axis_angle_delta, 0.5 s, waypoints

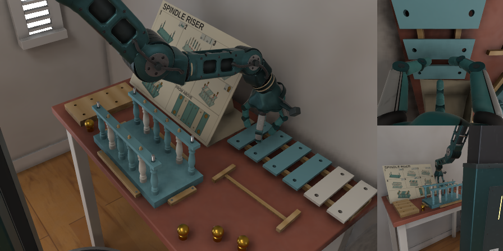R 584 83 50, 0 0 -100, -99 11 0, 56, tips 0 -30 153, 25 15 153, -43 25 153. Base. Camera 126 -697 763, 24 75 -62, 96 -29 1

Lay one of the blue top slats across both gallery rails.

position: -0.5 1.6 -2.5; thumb: 0.0 0.0 0.0; index: 0.0 0.0 0.0; middle: 0.0 0.0 0.0
base: 0.0 0.0 0.0
